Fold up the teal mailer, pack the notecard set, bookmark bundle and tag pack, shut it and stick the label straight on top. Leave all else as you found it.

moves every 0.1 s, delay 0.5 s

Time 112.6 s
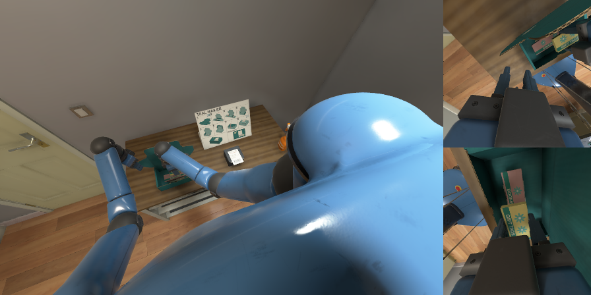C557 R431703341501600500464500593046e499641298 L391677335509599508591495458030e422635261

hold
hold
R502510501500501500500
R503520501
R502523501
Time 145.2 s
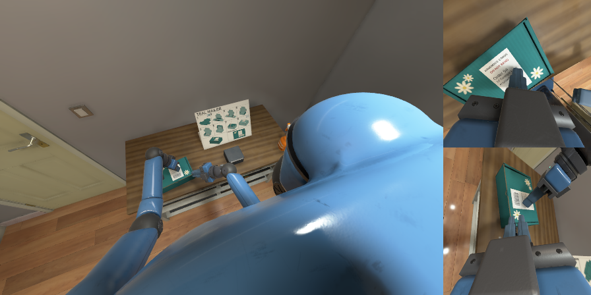C557 R460694332418554517467429562008e548650253 L435706344523597512593482469000e438639260

L500505500
L500503500
L500496500
R500500501 L500490500
L500490501
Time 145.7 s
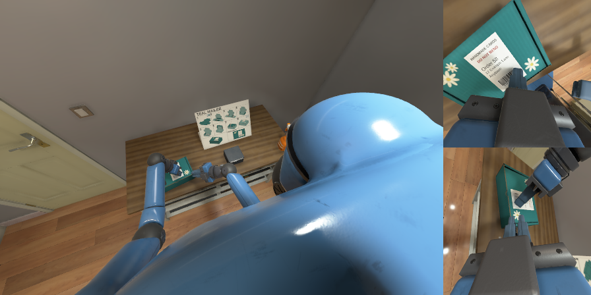C557 R460694333418554517467429562008e548650254 L438708338523597512593482469000e440643254

hold
hold
hold
R505493501500500500540 L500493496500500500540
R511487503500500500540 L500486490500500500540
R516490504500500500540 L501487477500500500540
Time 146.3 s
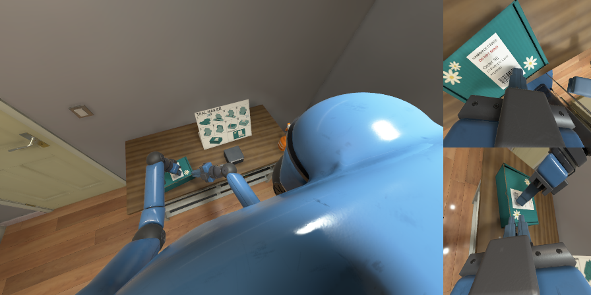C557 R460694333418554517467429562008e548650254 L438705338523597512593482469000e440643253

R517496504500500500540 L502492465500500500540
R511500502500500500540 L502497457500500500540
R504500500500500500540 L502502455500500500540
R500500500500500500540 L502508455499500500540
R500500500500500500530 L502512456499500500530
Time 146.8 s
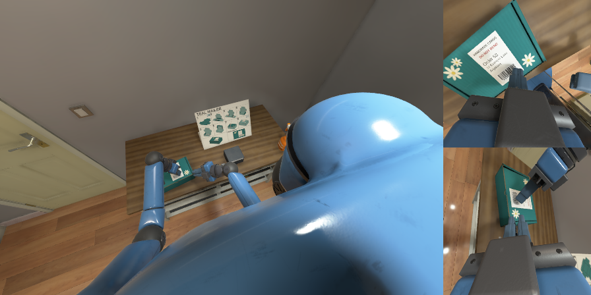C557 R463691333418554517467429562008e548650252 L438702336523597512593482469006e440644250

L502514462
R500500500 L502514468
L502512475
L501509483
L500505492
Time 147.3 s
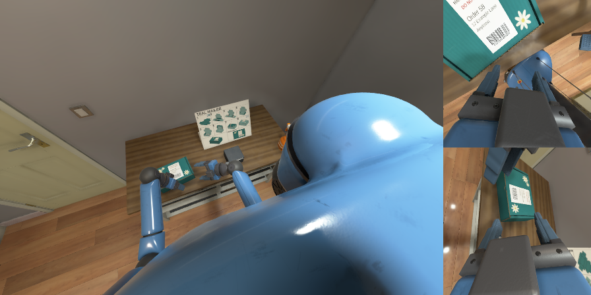C557 R468690334417554517467429562078e546650251 L439701314523597512593482469078e444651230

hold
L500500500
hold
hold
hold
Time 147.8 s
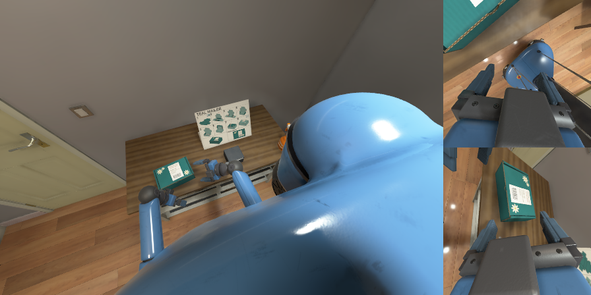C557 R467690334417554517467429562094e546650251 L439708298523597512593482469093e447653214

hold
hold
hold
hold
hold
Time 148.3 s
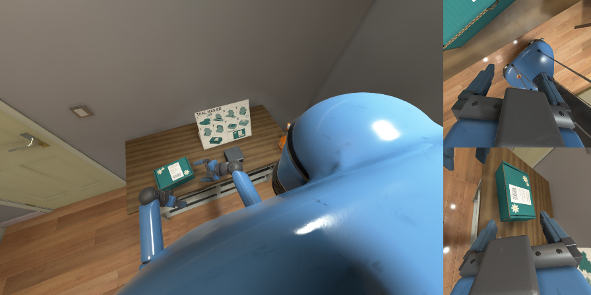C557 R467690334417554517467429562094e546650251 L439708298523597512593482469093e447653214

hold
hold
hold
hold
hold
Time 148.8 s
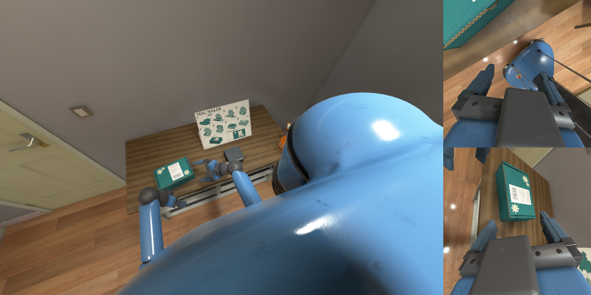C557 R467690334417554517467429562094e546650251 L439708298523597512593482469093e447653214

done
